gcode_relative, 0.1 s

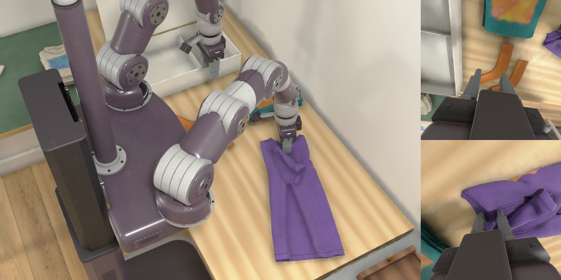R 501 41 16, 7 -9 -99, -36 -93 5, 29. L 357 295 191, 0 0 -100, 1 -100 0, 43. Base. Camera -164 -778 1313, 28 57 -78, 90 -44 0

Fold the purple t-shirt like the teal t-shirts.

T1 G91 G1 X-0.5 Y-1.0 Z-0.1 A0.0 B0.0 C0.0 S23.7
